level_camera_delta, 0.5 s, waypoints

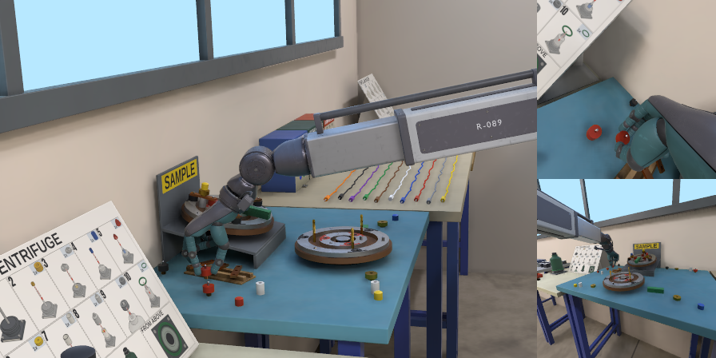R -144 477 1425, 0 100 0, -99 0 11, 16, tips 15 33 122, 23 63 123, 6 63 123, -8 30 72, -17 31 63. Base. Camera 1369, -1 21 98, 100 4 0

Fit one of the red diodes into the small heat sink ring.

R559432541500542500485t501513495i499494499m500492497r500499493l501500495
